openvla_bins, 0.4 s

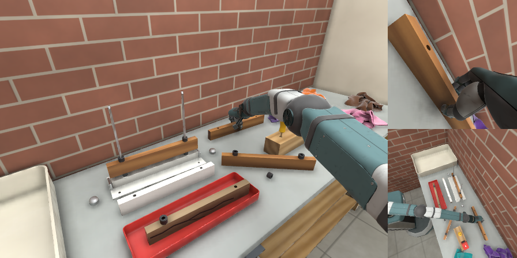R 217 -20 1055, 28 61 74, -48 -58 66, 20, tips 15 28 124, 24 62 126, 6 64 126. Base. Camera 527, -3 -88 -48

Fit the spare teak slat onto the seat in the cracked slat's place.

128 128 128 128 128 128 5 130 150 120 127 119 124 127 118 123 128 128 128
